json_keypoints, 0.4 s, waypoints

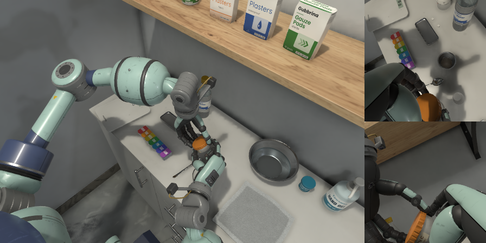R 541 60 1030, 51 79 -34, 84 -36 41, 28, tips 14 18 124, 14 77 125, 6 46 63, -10 43 56. L 547 76 1044, 10 -61 -78, 1 -79 62, 50, tips 16 -15 124, 21 -79 126, 3 -81 125, -13 -73 121. Camera 226 -186 1647, 43 46 -78, 71 -70 -2
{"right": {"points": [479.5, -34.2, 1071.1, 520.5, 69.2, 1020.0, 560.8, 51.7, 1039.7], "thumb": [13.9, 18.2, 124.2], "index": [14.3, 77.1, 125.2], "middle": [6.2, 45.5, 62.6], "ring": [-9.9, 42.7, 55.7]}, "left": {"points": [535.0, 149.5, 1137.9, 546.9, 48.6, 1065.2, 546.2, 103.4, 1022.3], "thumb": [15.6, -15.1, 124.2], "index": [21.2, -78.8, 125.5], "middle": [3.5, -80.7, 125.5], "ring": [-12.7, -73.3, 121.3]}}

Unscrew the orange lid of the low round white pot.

{"right": {"points": [478.7, -33.8, 1070.5, 526.7, 66.7, 1022.8, 554.5, 54.3, 1036.3], "thumb": [18.4, 52.0, 114.3], "index": [18.4, 44.9, 116.1], "middle": [6.2, 45.6, 62.6], "ring": [-9.9, 42.7, 55.6]}, "left": {"points": [534.4, 150.2, 1137.3, 557.1, 57.8, 1059.2, 534.3, 95.7, 1026.9], "thumb": [16.6, -37.8, 120.3], "index": [20.2, -65.7, 123.6], "middle": [4.5, -70.7, 123.5], "ring": [-11.9, -73.2, 121.6]}}
